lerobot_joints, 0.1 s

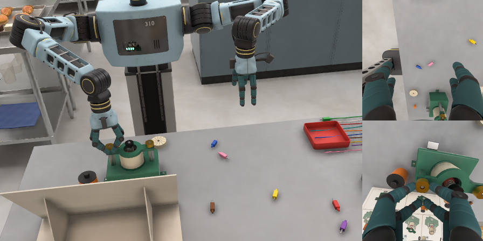R joints 115 28 -123 93 -76 63 137, 537 -120 152, 17 3 -99, -18 98 0, 21, tips 19 -19 130, 19 18 130, -19 8 128, -19 -8 128. L joints 135 74 -124 115 -76 94 38, 409 331 236, 0 0 -100, 100 0 0, 112, tips 19 66 131, 19 -66 131, -19 -66 131, -19 66 131. Torso joints 688. Base. Camera 1477 76 885, -82 3 -57, 8 99 -6
{"right_j1.pos": 114.5, "right_j2.pos": 28.4, "right_j3.pos": -123.1, "right_j4.pos": 92.6, "right_j5.pos": -75.9, "right_j6.pos": 62.5, "right_j7.pos": 137.0, "right_grip.pos": 19, "right_thumb_x.pos": 18.9, "right_thumb_y.pos": -19.0, "right_thumb_z.pos": 130.2, "right_index_x.pos": 18.6, "right_index_y.pos": 18.3, "right_index_z.pos": 130.3, "right_middle_x.pos": -18.6, "right_middle_y.pos": 8.4, "right_middle_z.pos": 127.7, "right_ring_x.pos": -18.6, "right_ring_y.pos": -8.0, "right_ring_z.pos": 127.7, "left_j1.pos": 134.6, "left_j2.pos": 74.5, "left_j3.pos": -124.2, "left_j4.pos": 115.2, "left_j5.pos": -76.2, "left_j6.pos": 93.5, "left_j7.pos": 37.7, "left_grip.pos": 100, "left_thumb_x.pos": 18.6, "left_thumb_y.pos": 66.1, "left_thumb_z.pos": 131.0, "left_index_x.pos": 18.6, "left_index_y.pos": -66.1, "left_index_z.pos": 131.0, "left_middle_x.pos": -18.6, "left_middle_y.pos": -66.1, "left_middle_z.pos": 131.0, "left_ring_x.pos": -18.6, "left_ring_y.pos": 66.1, "left_ring_z.pos": 131.0, "t1.pos": 687.6, "forward.pos": 0.0, "left.pos": 0.0, "turn_left.pos": 0.0}

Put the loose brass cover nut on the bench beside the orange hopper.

{"right_j1.pos": 110.7, "right_j2.pos": 31.4, "right_j3.pos": -118.1, "right_j4.pos": 92.0, "right_j5.pos": -74.3, "right_j6.pos": 63.5, "right_j7.pos": 101.2, "right_grip.pos": 5, "right_thumb_x.pos": 18.8, "right_thumb_y.pos": -3.9, "right_thumb_z.pos": 124.8, "right_index_x.pos": 18.6, "right_index_y.pos": -3.6, "right_index_z.pos": 120.7, "right_middle_x.pos": -18.6, "right_middle_y.pos": -4.6, "right_middle_z.pos": 120.8, "right_ring_x.pos": -18.6, "right_ring_y.pos": 5.0, "right_ring_z.pos": 120.7, "left_j1.pos": 134.6, "left_j2.pos": 74.6, "left_j3.pos": -124.2, "left_j4.pos": 115.3, "left_j5.pos": -76.2, "left_j6.pos": 93.6, "left_j7.pos": 37.7, "left_grip.pos": 100, "left_thumb_x.pos": 18.6, "left_thumb_y.pos": 66.1, "left_thumb_z.pos": 131.0, "left_index_x.pos": 18.6, "left_index_y.pos": -66.1, "left_index_z.pos": 131.0, "left_middle_x.pos": -18.6, "left_middle_y.pos": -66.1, "left_middle_z.pos": 131.0, "left_ring_x.pos": -18.6, "left_ring_y.pos": 66.1, "left_ring_z.pos": 131.0, "t1.pos": 687.6, "forward.pos": 0.0, "left.pos": 0.0, "turn_left.pos": 0.0}
